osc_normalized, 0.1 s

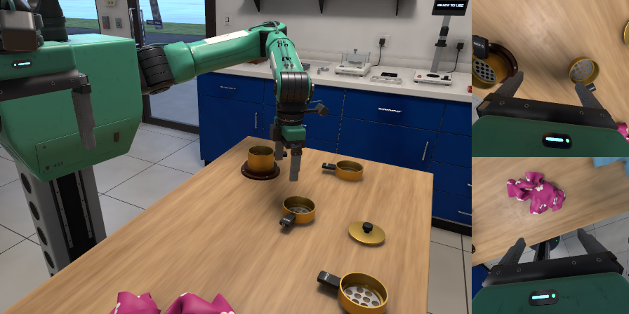R 488 -213 329, 0 0 -100, 0 -100 0, 110. L 479 352 96, -1 0 -100, 79 -61 0, 110. Base. Camera 900 -332 497, -59 68 -43, 75 66 0

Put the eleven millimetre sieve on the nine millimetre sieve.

[0.000, 0.000, 0.000, 0.000, 0.000, 0.000, -1.00, 0.108, -0.067, -0.049, -0.001, 0.002, 0.073, -1.00, 0.000, 0.000, 0.000]
